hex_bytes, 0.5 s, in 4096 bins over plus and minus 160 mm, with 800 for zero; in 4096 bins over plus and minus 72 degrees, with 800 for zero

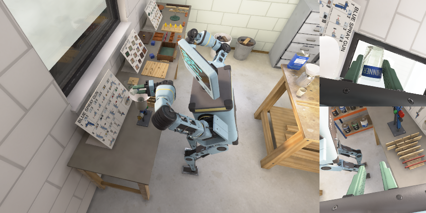R 223 914 1201, -24 67 -70, -95 -1 32, 30. L -151 810 750, -100 7 -6, -6 -99 -12, 40. Base. Camera 2079, 0 79 61, 100 -1 0

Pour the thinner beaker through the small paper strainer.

800800800800800800BA47C884F7E27768008D8B12800800800
